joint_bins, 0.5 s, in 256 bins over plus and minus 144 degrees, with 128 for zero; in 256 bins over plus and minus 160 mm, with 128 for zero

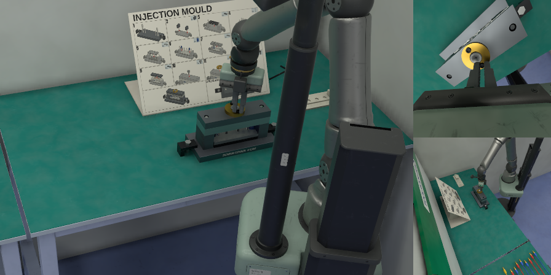R joints -22 13 20 122 -6 46 50, 348 258 138, 0 0 -100, -7 -100 0, 8. Torso joints 469. Base. Camera -1151 245 1173, 79 5 -61, 11 -99 7

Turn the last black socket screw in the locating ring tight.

126 128 126 128 129 128 141 0 128 128 128 128
